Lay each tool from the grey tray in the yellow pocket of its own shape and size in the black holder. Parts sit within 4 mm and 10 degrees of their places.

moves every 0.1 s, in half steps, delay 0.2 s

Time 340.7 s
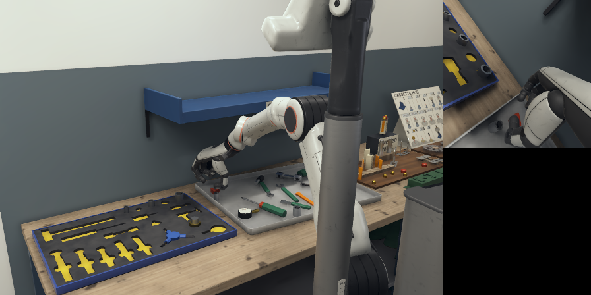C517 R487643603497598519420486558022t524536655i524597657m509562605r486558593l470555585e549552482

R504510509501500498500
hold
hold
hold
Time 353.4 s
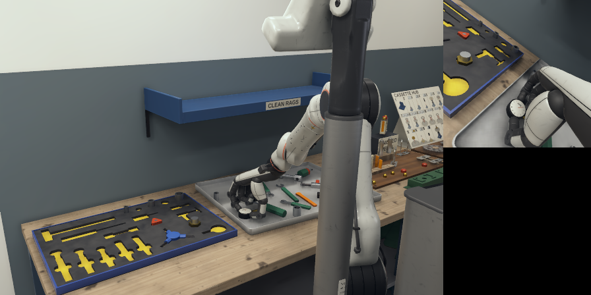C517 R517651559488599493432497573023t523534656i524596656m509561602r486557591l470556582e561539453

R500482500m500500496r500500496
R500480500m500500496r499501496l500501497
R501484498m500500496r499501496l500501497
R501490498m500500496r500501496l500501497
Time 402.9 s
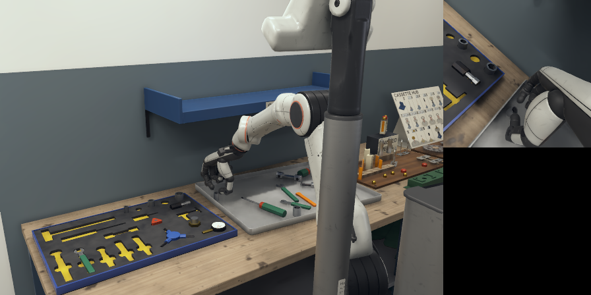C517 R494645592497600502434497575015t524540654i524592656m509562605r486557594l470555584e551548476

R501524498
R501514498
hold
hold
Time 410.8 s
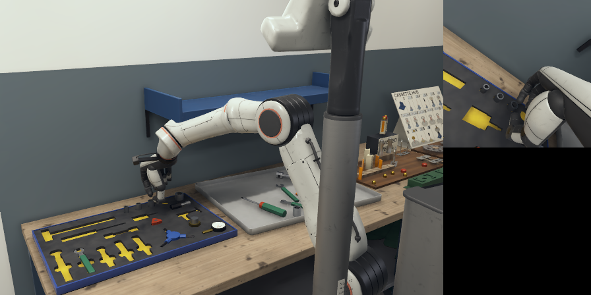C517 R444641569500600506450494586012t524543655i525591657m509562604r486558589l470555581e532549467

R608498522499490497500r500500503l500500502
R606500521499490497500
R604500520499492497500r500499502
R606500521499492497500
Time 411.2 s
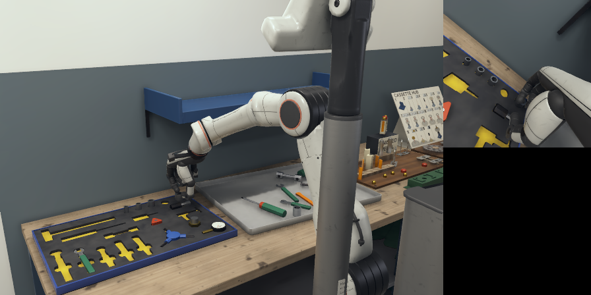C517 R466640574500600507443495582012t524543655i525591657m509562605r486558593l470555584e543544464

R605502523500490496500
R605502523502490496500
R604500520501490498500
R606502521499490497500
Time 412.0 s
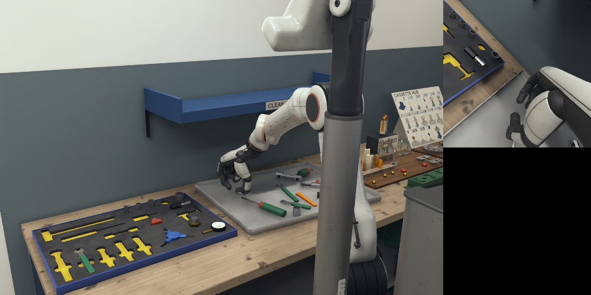C517 R511641584501600508432495573012t524543655i525591657m509562605r486557594l469555585e557542463

R604504520499492497500
R603502522501492498500
R603502522502490496500
R605502523502490496500
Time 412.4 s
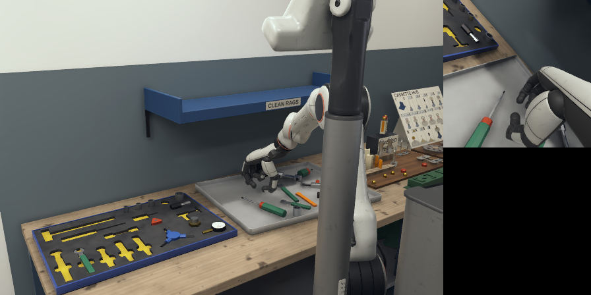C517 R534642589502600509427495568012t524543655i525591657m509562605r486557594l469555585e562543467

R603502522501492498500
R606504521499492497500
R604504520500490496500
R602502521502490496500
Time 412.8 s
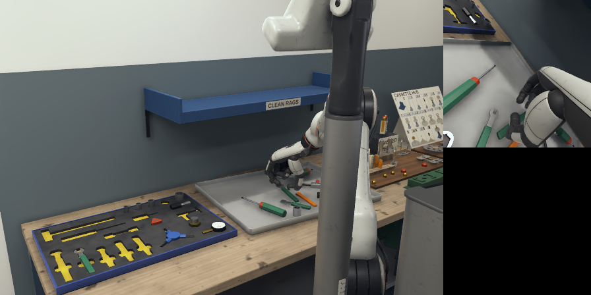C517 R557642594502599511422495562012t524543655i525591657m509562605r486557594l469555585e569546473

R602502521501492498500
R602504521501492498500
R602504521502492496500
R603504522502490496500
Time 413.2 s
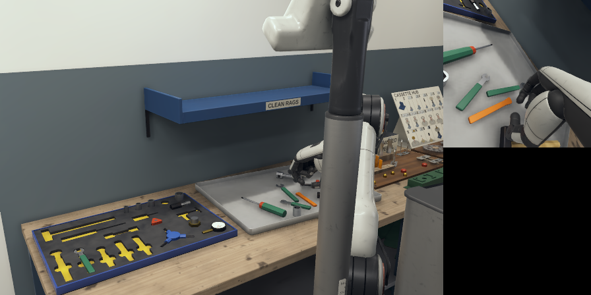C517 R577643599503599512418496557012t524543655i525591657m509562605r486557594l469555585e578552481

R603506522501490498500
R600510520501492498500
R594512519502492496500
R573516515502494496500
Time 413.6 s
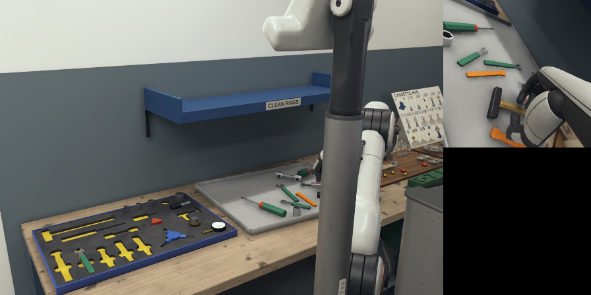C517 R602645605503599513413496550012t524543655i525591657m509562605r486557594l469555585e588562490

R552518509501496498500
R525512504
R511506501
R500502500501500498500
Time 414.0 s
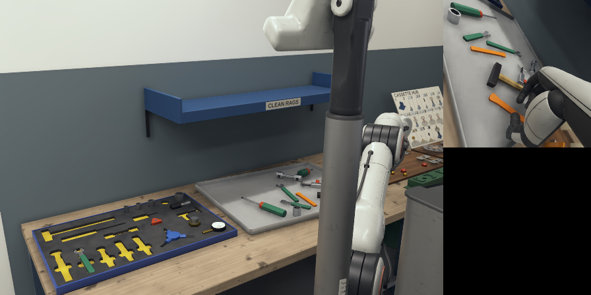C517 R616648608503599514411496546012t524543655i525591657m509562605r486557594l469555585e598574497

hold
hold
R499496497
hold
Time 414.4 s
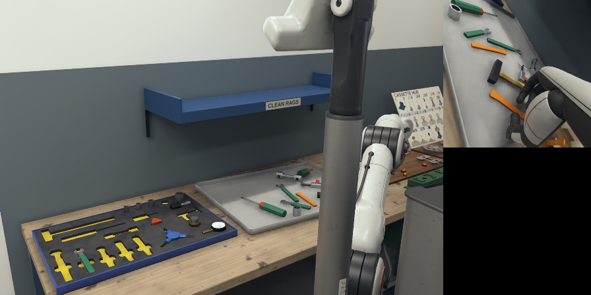C517 R617650608503599514411497546012t524543655i525591657m509562605r486557594l469555585e599575498

hold
R496496498
hold
hold
R497498496
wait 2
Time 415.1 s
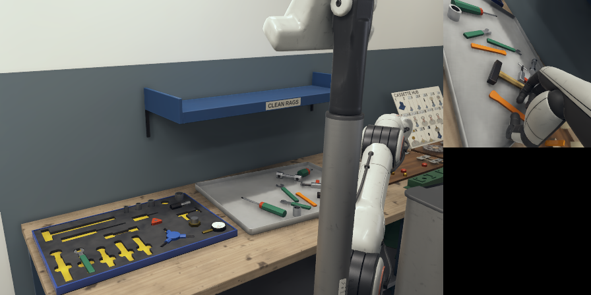C517 R617649608503599514411497546012t524543655i525591657m509562605r486557594l469555585e598575498

R499510497502500501500t500501499i500498499r500500499
R499520497t500504498i500496498m500500497r500501497l501501497
R499516497t500501500i500499500m499500500r500500499l501501500
R499502497m500500501r500500501
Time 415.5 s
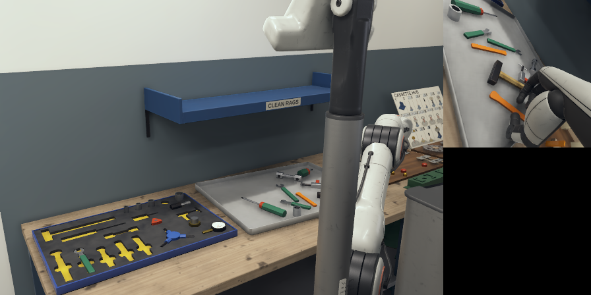C517 R617650608503599514411496546012t524543655i525591657m509562605r486557594l469555585e598574498

hold
hold
Rt500502500i500498500
Rt500505500i500495500
hold
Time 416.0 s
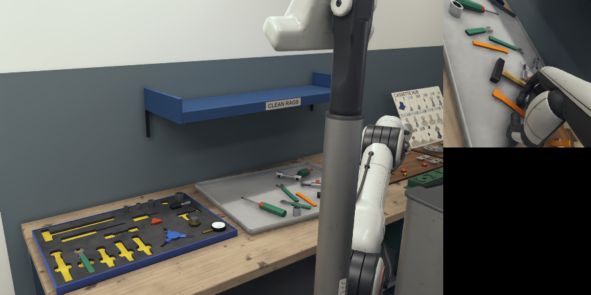C517 R617652608503599515411496546010t524544655i525589656m509562605r486557594l470556585e598575498

Ri500495500
Rt500502500i501495500
Rt500502500i501495500
Rt500499499i500499499
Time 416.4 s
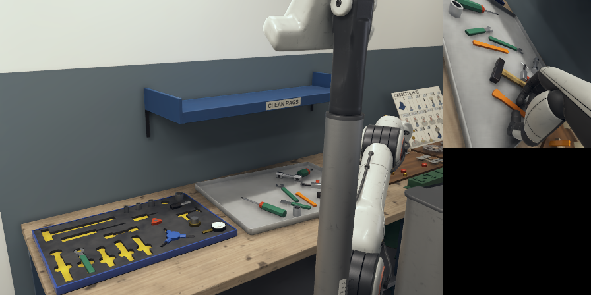C517 R617652608503599515411496546003t524549655i525585656m509562605r486557594l470556585e598575498

Rt500502498i500498498m500500498r500500498l500500498
R499498497m500500496r500500496l500500496
R499490497t500504499i500497499m500500495r500500496
R499482497m500500496r500500496l500500496
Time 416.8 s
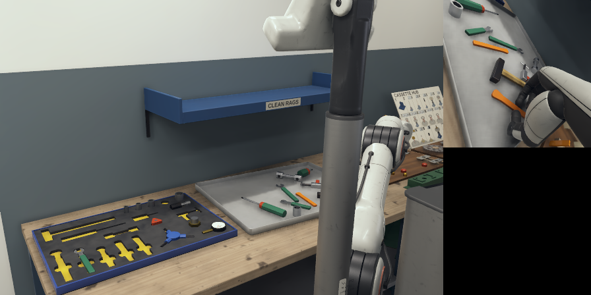C517 R617652608503599515411496546002t524549654i526583656m509562605r486557593l470556584e598575498

R499478497m500500496r500501497l500501497
R499482497i501496499r500501497
R498488499500498500500t501504499m500501497r500501497l500501498
Rt501505498i501495498m500501497r499501497l500501497
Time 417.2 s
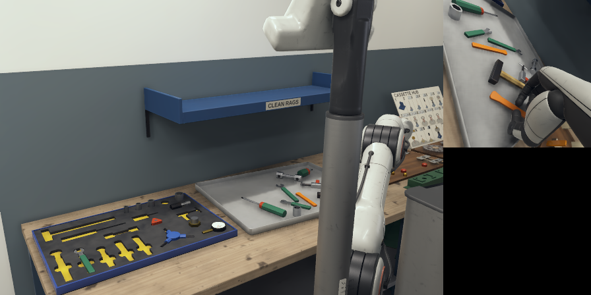C517 R617650608503599515411496546001t524550654i526582656m509562599r486557588l470556579e598574497

Rt501506498i500494498m500501496r499501497
R499496497t501507497i501493497m500500496r500501497l501501498
Rt501508497m500500497r500501497l501501498
Ri501492496m500501497r500501497l500501498
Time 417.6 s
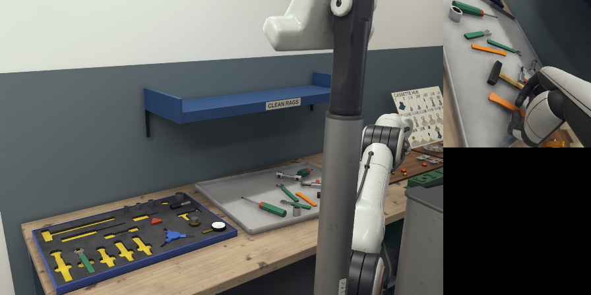C517 R617649608503599515411496545001t524550654i526581656m509563595r486558584l469558576e598574498

R497494496
R494478490500504500500r500502498l500500499
R488460480500508500500
R466454466497516501500
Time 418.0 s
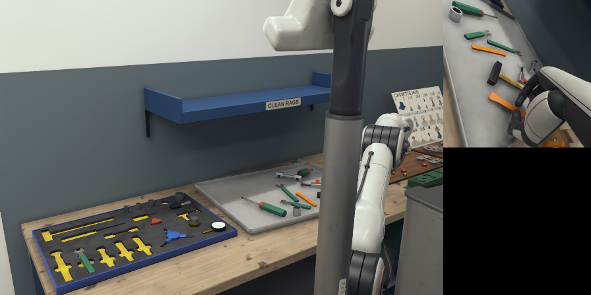C517 R617649608503599515411496545001t524550655i526581657m509564590r486559581l469559574e598574498

R442460455497524501500
R424468447497528501500
R414478444497530501500
R409488444499532502500
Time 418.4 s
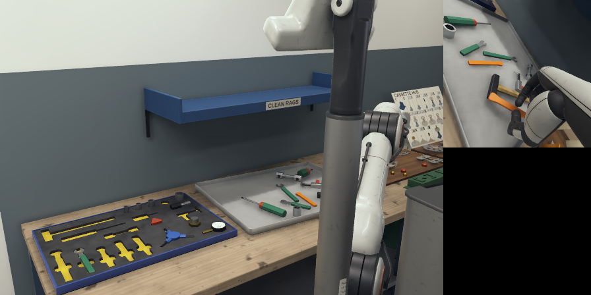C517 R610641602504599513417496555001t524550655i526581657m509564590r486561580l469559573e592561488

R406492442499532502500
R406494442499532502500
R405496444497532501500
R405496444497532501500
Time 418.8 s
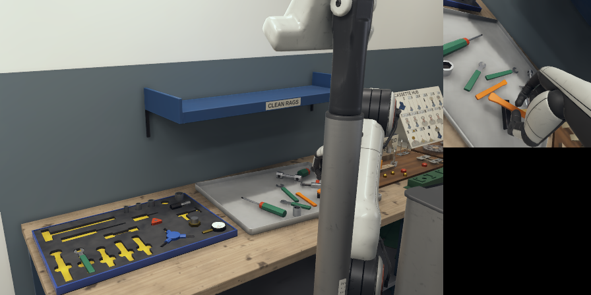C517 R591638590506599511432496573001t524550655i526581657m509564590r486561580l469559573e578545470

R406496447499530502500
R413498451499528502500
R418498453498528504500
R425498457498526504500t502509496i501493497m500500499l500500499
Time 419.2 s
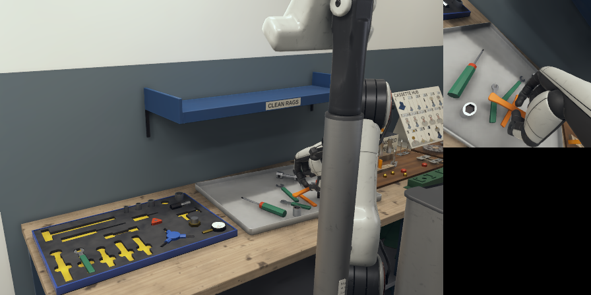C517 R571637578508599508452497588001t524550655i526581657m509564590r486561580l469559573e567539451

R433498461499524502500
R438498463499522502500
R439498466498520504500
R440500467498520504500
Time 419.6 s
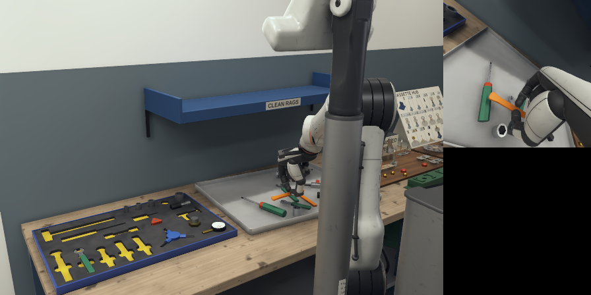C517 R555637568508600506471497595001t525550655i526581657m509564589r486561579l468559572e564537438

R440500464499520502500
R440498464499522502500
R434500462499524502500
R432500462499524502500
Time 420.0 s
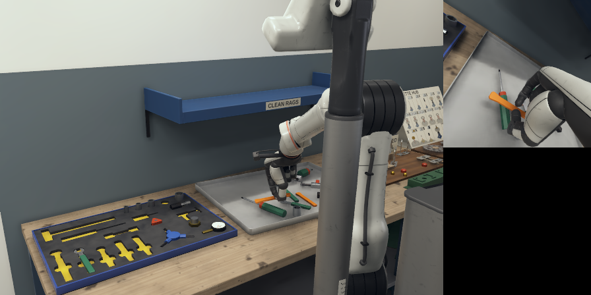C517 R542637561508600505485497599001t525550655i526581657m509564589r486561579l468559572e564537431

R425500457499526502500
R417500452498530504500
R411500450498532504500
R408502448498532504500
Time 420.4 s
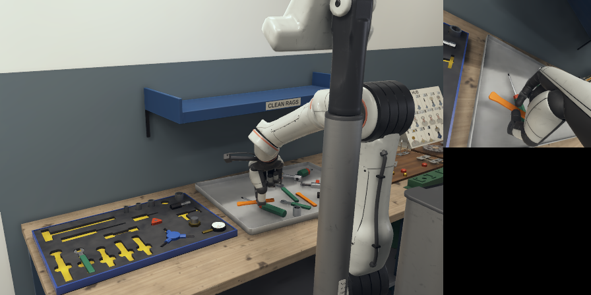C517 R529637553507600504502496600001t525550655i526581657m509564589r486561579l468559572e566537429

R406504447496532503500
R408506448496532503500
R408504448496532503500t499504499i500496499
R410504447496532503500i501496499
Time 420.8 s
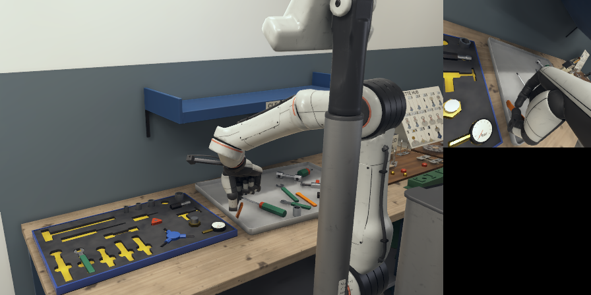C517 R507637541506600503529496596000t526556652i527576655m509564589r486561579l468559572e563537434

R409506446496532503500t499500502i500498502m499498517r500496514l502496513
R409506446496532503500t499501502i500499502
R425506457496526503500t499503501
R465504480t500502499i500497498m500501502r500500502l500501501
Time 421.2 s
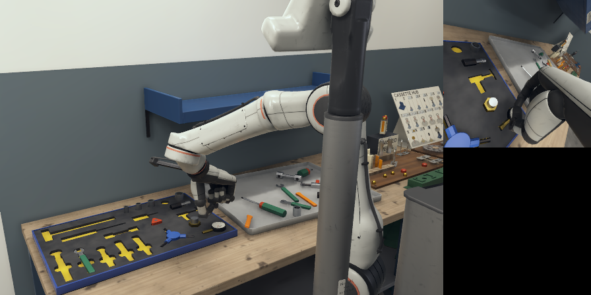C517 R487638529505600502551495586000t525557653i527575656m509562594r486559583l469557575e551538443

Rt500502499m500500496r500501497l500501497
Rr500500496l501500496
Rm500500495r500500496l501501496
R503498499500500500500m500500496r500501496l500501497
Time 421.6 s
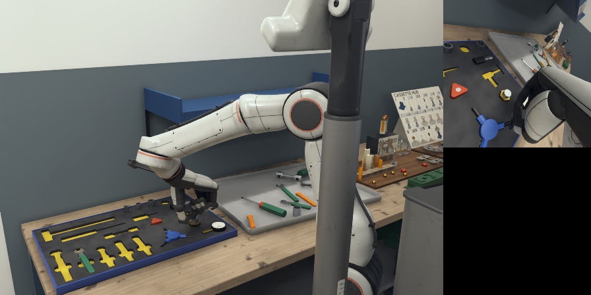C517 R477638523505600501561496579000t525557654i526575657m509562603r486557592l470556583e542540446

R503486499i501497499l500501498
R503472499m500500498
R502472501t500501499l500500499
R502482501
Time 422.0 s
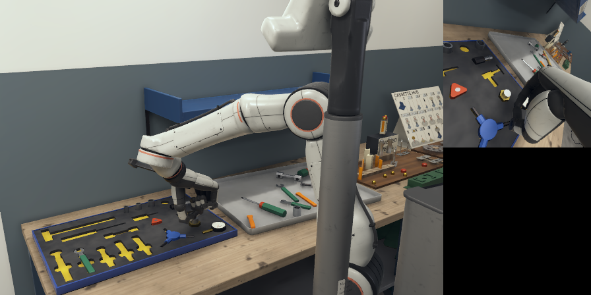C517 R477638523505600501561496579000t525557654i526575657m509562598r486558587l470557579e543540446

R503492499
hold
hold
hold
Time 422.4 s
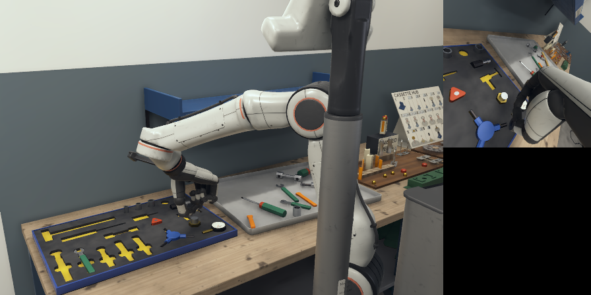C517 R477633523505600501561496579000t524557654i527574657m509562597r486558586l469557578e544540445

hold
Ri500498499
R504500502
R505500503
hold
Rt500501499
Ri501499499
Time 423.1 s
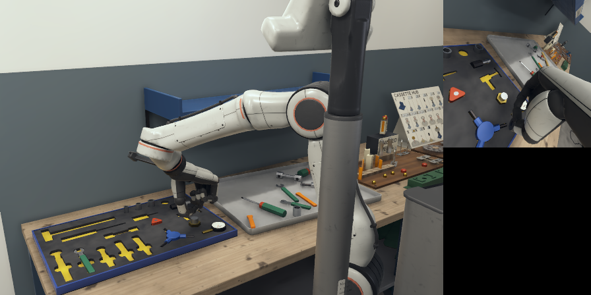C517 R477634524505600501561496579000t524557654i527574657m509562597r486558586l469557578e544540445

hold
Rt514507501i498516509m500501505r499500501
Rt544526497i497558516m498508545r499496522l501498505
Rt559546483i504593503m496564580r495526570l498504541
Rt546560465i509597476m494641547r490599576l485549568
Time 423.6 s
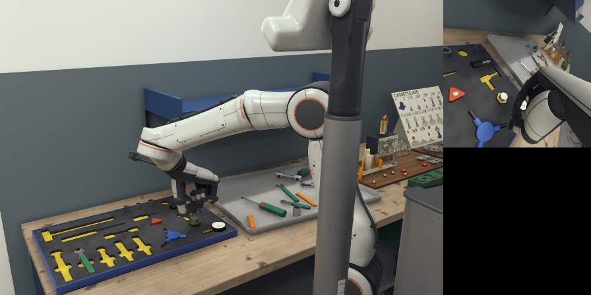C517 R477634524505600501561496579000t528558655i527579660m509562598r486558586l469557578e544540445

Rt513561456i512559473m499639495r490641526l476614537
Rt490545466i507524483m504580465r495606482l476602501
Rt489523482i504509491m503515488
Rt493505498i502500500m501485512r500512489l498512490
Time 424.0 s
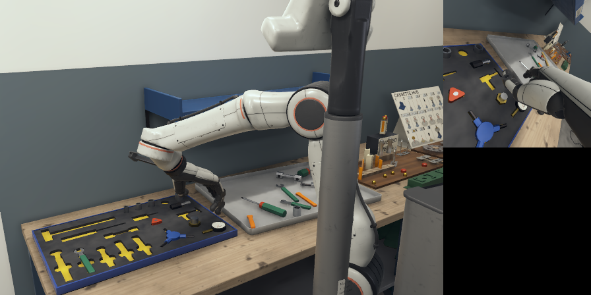C517 R477634524505600501561496579047t593624622i534692650m503694665r476656670l457615650e544540445

Rt496489513i503484514m500428531r502468519l500494504
Rt487477523i503473521m501366497r507390518l508439521
Rt474471523i503471520m502374435r510360461l521392490
Rt473479513i502481511m501431419r507407420l522406442
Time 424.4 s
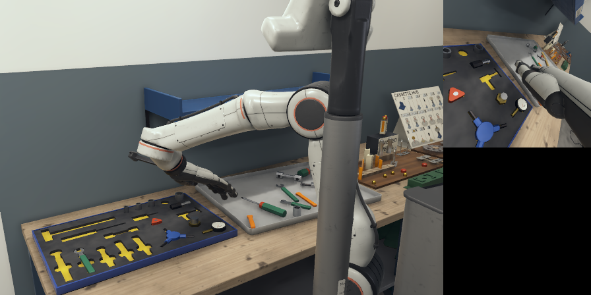C517 R477634524505600501561496579023t579643611i539693649m506682671r476691652l445666629e544540445

Ri500487507r503473428l523460437
Rt492496501i499491504l505495468
Rt498497501m500501491l499500489
Rt499497502
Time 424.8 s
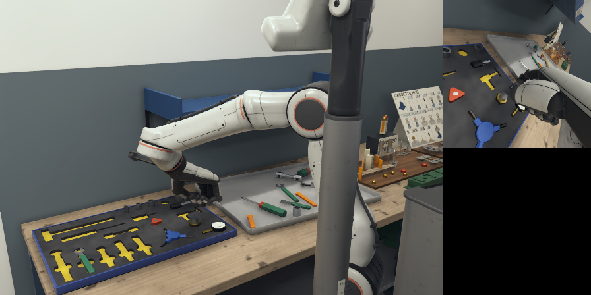C517 R477634524505600501561496579000t549614633i542662670m508556600r486553592l469552589e544540445

R510490503500494500500t500498501l500501496
R520482506500484500500t500499500
R531484509499476502500
R537490510501468503500
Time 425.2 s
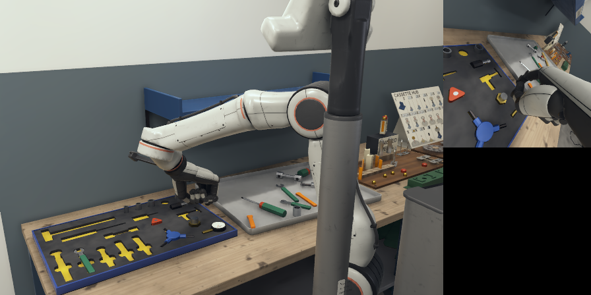C517 R478633524505600501559496580000t546611635i541657672m508557591r486554583l468553578e545539445

R543498509501466503500
R545502510501464503500
R546504510502464501500
R546506510502464501500
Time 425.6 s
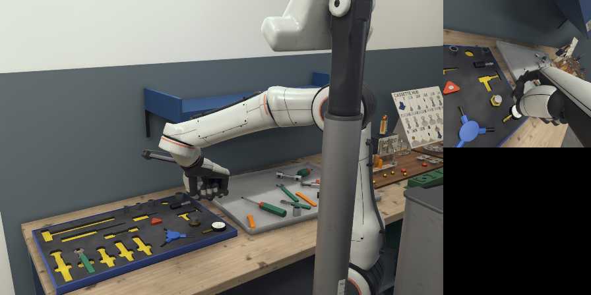C517 R485631526504600501540497592000t547611634i541657672m508557591r486554583l469553578e557537439

R545506510499464502500
R545504510499464502500
R545504510502464501500
R547506509502464501500
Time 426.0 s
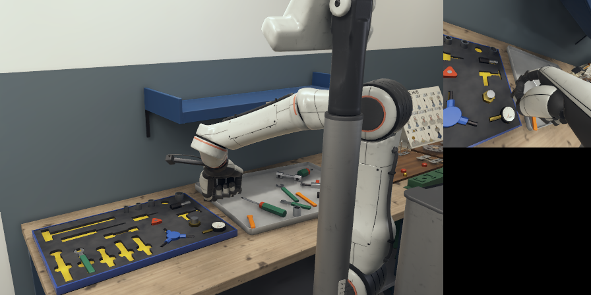C517 R493633528503600502516498599000t547611634i541657672m508557591r486554583l469553578e568537430

R547506509501464503500
R546504508501464503500
R541504508500468500500
R539504507500472500500
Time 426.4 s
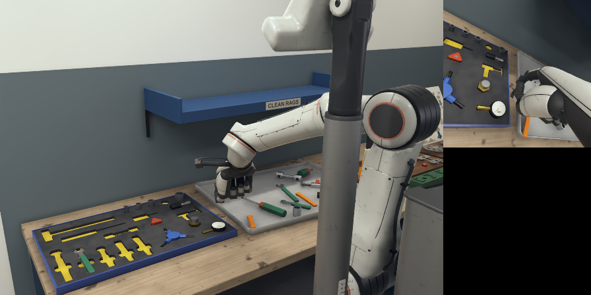C517 R504635531501600502485498599000t547611634i541657672m508557591r486554583l469553578e574539420

R537504508500472500500
R536502505502472501500
R533502506501474503500
R534504504499474502500
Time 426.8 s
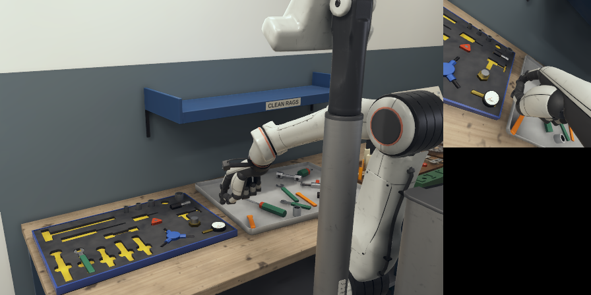C517 R512636532500600502462498592000t547611634i541657672m508557591r486554583l469553578e573539415

R534504504500474500500
R536504505500472500500
R539504502500470500500
R544504502500466500500
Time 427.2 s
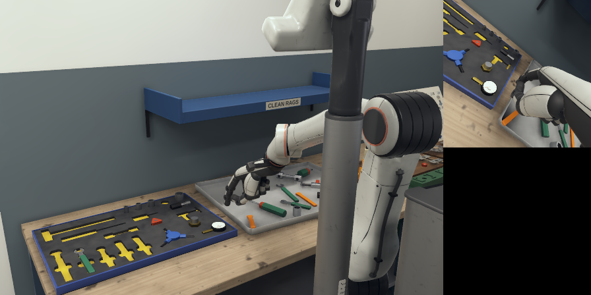C517 R519636533499600502444497583000t547611634i541657672m508557591r486554583l469553578e569539413

R546502503499464502500
R547504504499462502500
R548508502500464500500
R547512500498464499500
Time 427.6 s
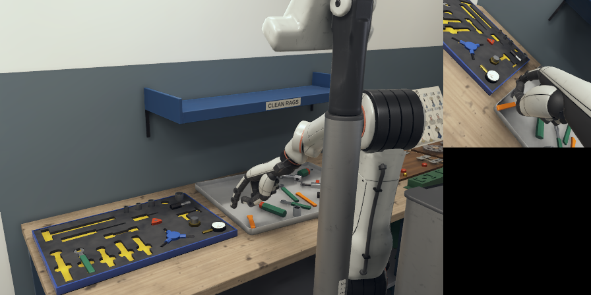C517 R528637534497600502426496567000t547611634i541657672m508557591r486554583l469553578e565538418

R541516499498470499500
R532520499498478499500
R519516498498486499500
R508512497
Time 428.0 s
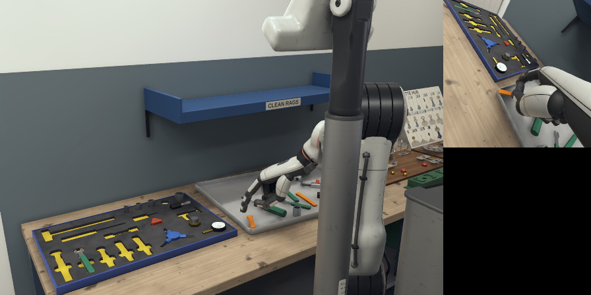C517 R537639534495600502411495546000t547611634i541657672m508557591r486554583l469553578e563537427

R503506499498498499500
R501502498
hold
hold
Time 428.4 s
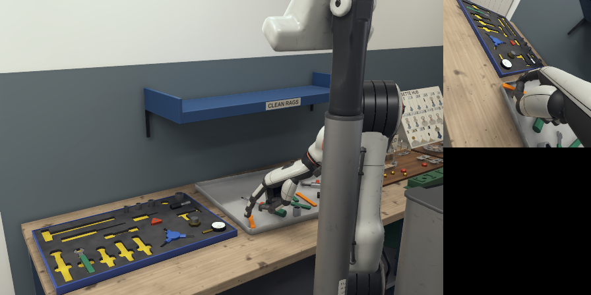C517 R540642534495600501408495540000t547611634i541657672m508557591r486554583l469553578e563537432

R500500500
hold
hold
R498500499
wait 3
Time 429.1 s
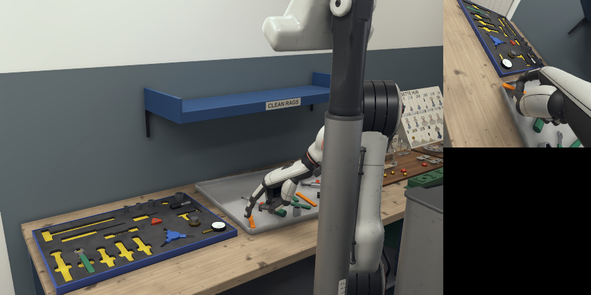C517 R540642534495600501408495540000t547611634i541657672m508557591r486554583l469553578e563537432

R501512498
R501524498
R501524498
R501514498502498501500
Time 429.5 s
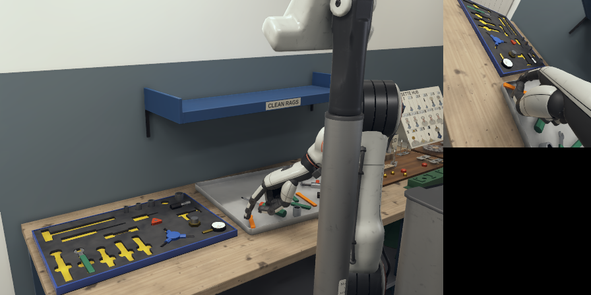C517 R539643534495600501408495540000t547611634i541657672m508557591r486554583l469553578e563537432

R501508498
R504504500i500498501
R510500503
R518498505
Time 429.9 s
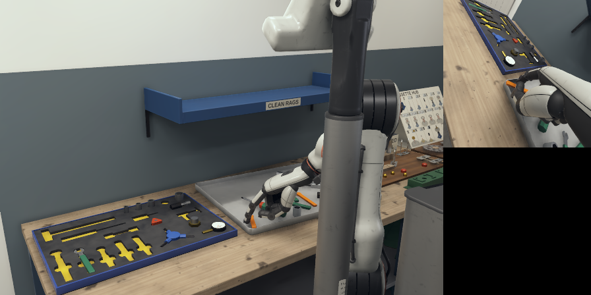C517 R539647534495600502408494539000t547611634i541657672m508557591r486554583l469553578e563537434

R523498507
R526500507
R526500507
R524500506
